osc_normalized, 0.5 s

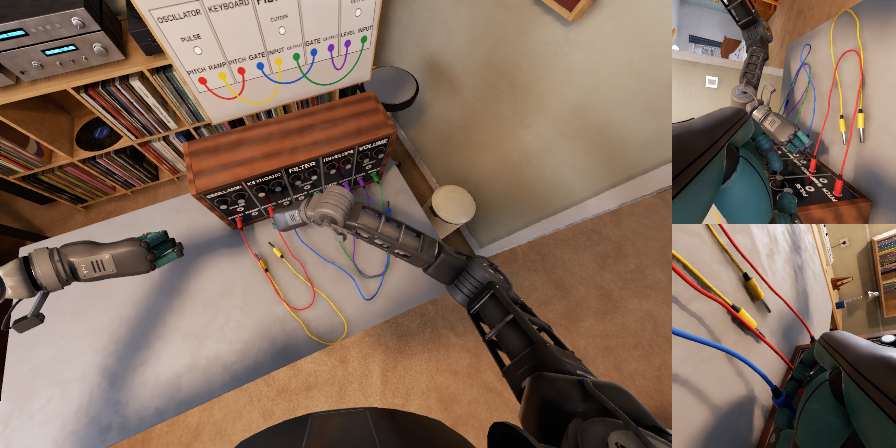R 495 110 909, 54 17 -82, -30 95 0, 3, tips 18 34 106, 19 58 108, 6 45 63, -11 44 55. L 381 329 1078, 65 -10 -75, 14 99 -1, 14, tips 17 -27 107, 17 -67 108, 6 -43 75, -10 -40 66. Base. Head -5 68. Camera 217 -5 1516, 37 -3 -93, -8 -100 0

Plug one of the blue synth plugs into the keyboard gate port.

[0.060, 0.003, 0.000, -0.012, 0.023, -0.014, 1.00, 0.000, 0.000, 0.000, 0.000, 0.000, 0.000, 0.000, 0.000, 0.000, 0.000, 0.000, 0.000, 0.000, 0.000, 0.000, 0.000, 0.000, 0.000, 0.71, 0.000, 0.000, 0.000, 0.000, 0.000, 0.000, 0.000, 0.000, 0.000, 0.000, 0.000, 0.000, 0.000, 0.000, 0.000, 0.000, 0.000]
